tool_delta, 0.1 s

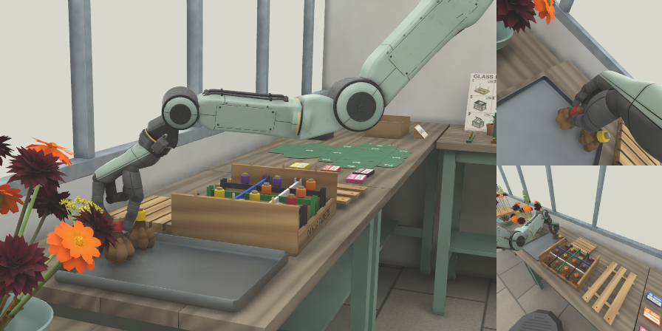R -252 382 1309, 0 100 0, -98 0 18, 15, tips 19 39 149, 31 74 151, 8 72 150, -13 49 76. Base. Camera 467, 0 20 98, 100 -1 0

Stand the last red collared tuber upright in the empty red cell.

R500500497500500500486t502511497i499493498m500496499r500500497 B500500500
